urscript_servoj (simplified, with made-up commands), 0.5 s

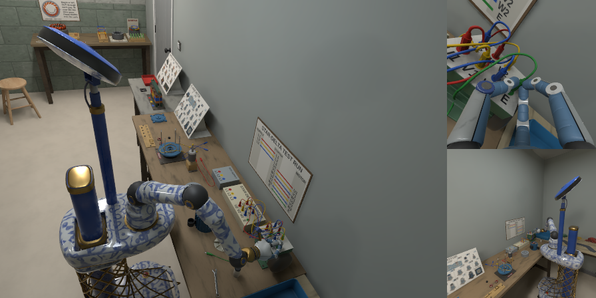R joints 54 55 5 91 105 59 -69, 618 -357 182, 96 15 -25, 21 -96 20, 4, tips 0 -13 145, 6 7 143, -4 7 143. Torso joints 584. Base. Camera -60 -966 1302, 37 71 -59, 92 -39 11
servoj([0.9510, 0.9565, 0.0811, 1.5860, 1.8262, 1.0290, -1.2041])
rq_move(248)
set_thumb([0.000, -0.013, 0.145])
set_index([0.006, 0.007, 0.143])
set_middle([-0.004, 0.007, 0.143])
set_torso([0.584])
set_base([0.000, 0.000, 0.0000])

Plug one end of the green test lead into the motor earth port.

servoj([0.9428, 0.9607, 0.0696, 1.5822, 1.8117, 1.0053, -1.1905])
rq_move(217)
set_thumb([0.000, 0.012, 0.129])
set_index([-0.019, -0.011, 0.120])
set_middle([0.018, -0.011, 0.121])
set_base([0.000, 0.000, -0.0001])
